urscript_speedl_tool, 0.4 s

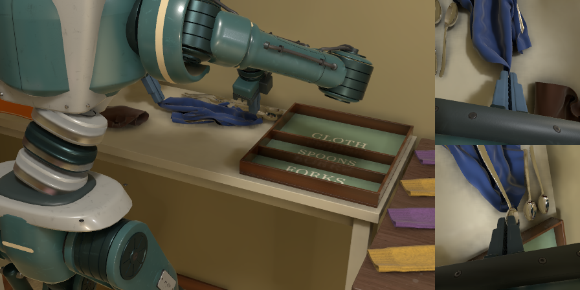R 96 658 1453, 10 91 40, 48 -40 78, 3. L -145 675 1547, 44 88 -16, -56 13 -82, 2. Base. Camera 719, 0 46 89, 100 -1 0

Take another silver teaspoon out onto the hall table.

speedl(in_tool([-0.010, 0.001, -0.002, 0.01, 0.00, 0.02]), a=5) # right
rq_move(247) # right
speedl(in_tool([0.000, 0.000, 0.000, 0.00, 0.00, 0.00]), a=5) # left
rq_move(249) # left
set_base([0.000, 0.000, 0.000])
